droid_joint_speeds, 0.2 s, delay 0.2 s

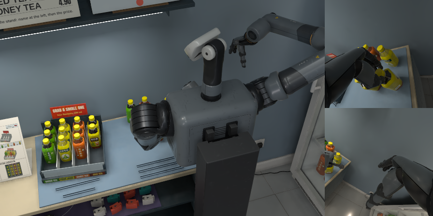R joints 49 130 -42 128 -73 47 -153, 442 -299 496, 0 0 -100, 100 -1 0, 96, tips 17 -13 122, 29 106 123, 6 107 125, -18 107 121. L joints 31 1 -55 77 -11 -94 92, 547 -40 165, 0 1 -100, -84 -54 0, 19, tips 17 -28 123, 25 -63 125, 6 -64 124, -13 -40 59. Torso joints 917. Camera -858 415 1476, 73 -19 -66, -28 -96 -3

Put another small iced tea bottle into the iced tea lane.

[-0.01, -0.01, 0.01, -0.01, -0.01, 0.01, 0.01, 0.00, 0.000, 0.000, 0.000, 0.000, 0.000, 0.000, 0.000, 0.000, 0.000, 0.000, 0.000, 0.000, 0.19, 0.56, 0.05, 0.95, 0.56, -0.01, -0.83, 0.96, 0.000, 0.005, 0.003, 0.000, -0.005, 0.003, 0.000, -0.005, 0.003, 0.000, -0.003, -0.006, 0.001]
